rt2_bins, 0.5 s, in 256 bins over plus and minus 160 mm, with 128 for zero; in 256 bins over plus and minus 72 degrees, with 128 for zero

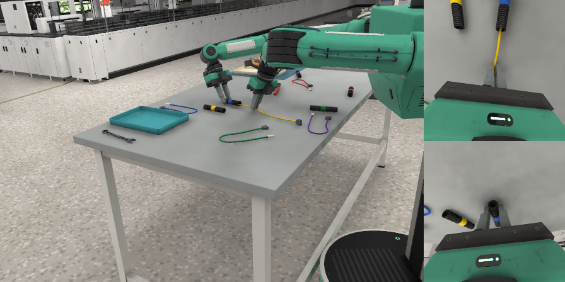R 646 -351 18, -32 34 -89, -73 -69 0, 20. L 533 -230 23, 31 -18 -93, -74 -66 -12, 4. Base. Camera 594 1148 466, 8 -92 -39, -100 -6 -6

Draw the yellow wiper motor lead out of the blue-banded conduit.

0 128 128 128 128 128 128 255 128 128 128 128 127 128 255 128 128 128
